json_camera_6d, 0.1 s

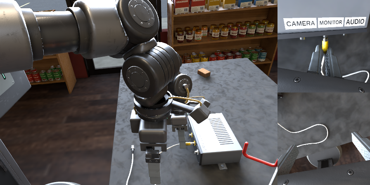R 39 134 450, 9 83 56, -11 56 -82, 110. L 150 173 696, 15 95 27, -23 30 -93, 9. Camera 578, -9 -83 -56
{"right": {"position": [0.039, 0.134, 0.450], "rotation": [0.990, -0.013, -0.139, -0.108, 0.562, -0.820], "gripper": 0.110}, "left": {"position": [0.150, 0.173, 0.696], "rotation": [0.961, -0.079, -0.264, -0.230, 0.298, -0.926], "gripper": 0.009}}

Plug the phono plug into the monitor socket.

{"right": {"position": [0.039, 0.135, 0.450], "rotation": [0.990, -0.013, -0.139, -0.108, 0.562, -0.820], "gripper": 0.110}, "left": {"position": [0.157, 0.173, 0.697], "rotation": [0.963, -0.074, -0.261, -0.217, 0.365, -0.905], "gripper": 0.000}}
